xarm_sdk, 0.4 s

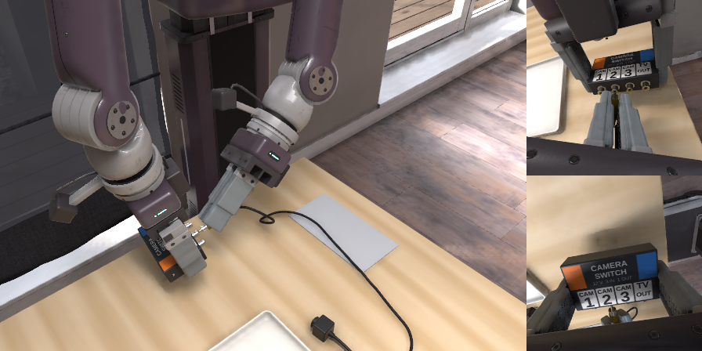R 356 -392 60, 1 26 -96, -100 8 1, 90. L 367 -340 79, 12 -79 -61, -90 18 -41, 10. Camera 788 -567 540, -62 46 -64, 59 80 -1
right.set_servo_cartesian([356.2, -392.0, 60.3, 179.6, 15.3, -94.4])
right.set_gripper_position(812)
left.set_servo_cartesian([367.0, -340.2, 79.4, -146.0, -43.1, -126.0])
left.set_gripper_position(86)

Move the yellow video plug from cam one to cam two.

right.set_servo_cartesian([356.3, -392.1, 60.5, 179.6, 15.3, -94.4])
right.set_gripper_position(720)
left.set_servo_cartesian([366.8, -355.2, 75.4, -153.0, -45.3, -119.6])
left.set_gripper_position(0)
